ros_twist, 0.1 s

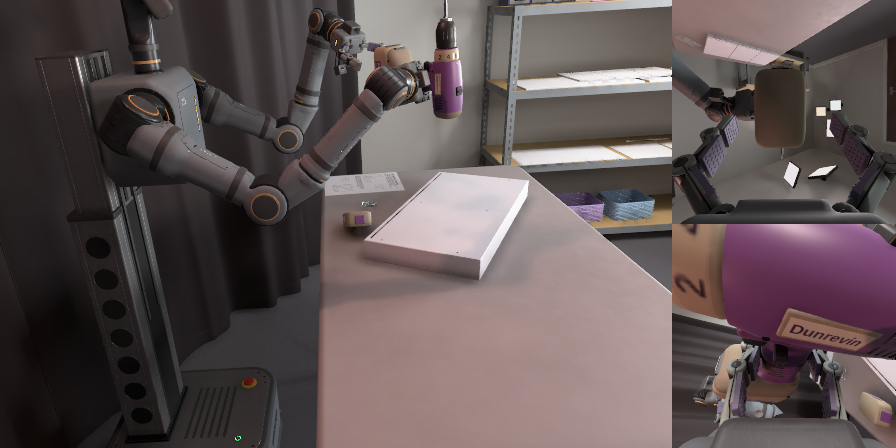R 678 -24 1187, 46 88 -9, 22 -21 -95, 47. L 587 85 1218, 56 -71 -43, 79 61 2, 106. Camera 469 -1220 1357, -1 92 -39, 100 -2 -6

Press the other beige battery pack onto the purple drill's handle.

right_twist: {linear: {x: 0.035, y: -0.086, z: -0.078}, angular: {x: -0.30, y: 0.00, z: -0.36}}
right_gripper: {position: 0.033}
left_twist: {linear: {x: -0.029, y: 0.228, z: 0.056}, angular: {x: 0.00, y: 0.00, z: 0.00}}
left_gripper: {position: 0.106}
